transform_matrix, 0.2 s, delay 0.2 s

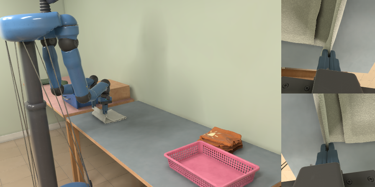R 381 41 85, -10 0 -99, 99 1 -10, 5. L 386 271 84, -10 0 -99, -99 -1 10, 4. Base. Camera -452 -1856 759, 51 82 -25, 84 -54 -6
right matrix: -0.010 0.995 -0.102 0.381 1.000 0.010 0.000 0.041 0.001 -0.102 -0.995 0.085; gripper: 0.005
left matrix: 0.007 -0.995 -0.102 0.386 -1.000 -0.007 0.001 0.271 -0.001 0.102 -0.995 0.084; gripper: 0.004
base: 0.000 0.000 0.000

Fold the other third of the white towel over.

right matrix: -0.010 0.990 -0.141 0.414 1.000 0.010 0.002 0.039 0.003 -0.141 -0.990 0.087; gripper: 0.000
left matrix: 0.006 -0.991 -0.132 0.417 -1.000 -0.007 0.001 0.268 -0.002 0.132 -0.991 0.086; gripper: 0.000
